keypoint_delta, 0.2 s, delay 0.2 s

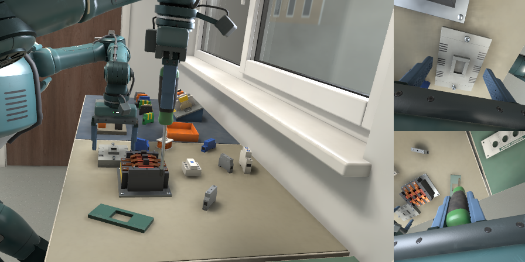R -35 131 591, 0 100 1, 2 1 -100, 29. L -195 361 936, 0 100 0, -97 0 -24, 96. Base. Camera 402, 4 29 96, 99 -12 0

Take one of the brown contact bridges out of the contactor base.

R500500500500500471499499529 L511425488
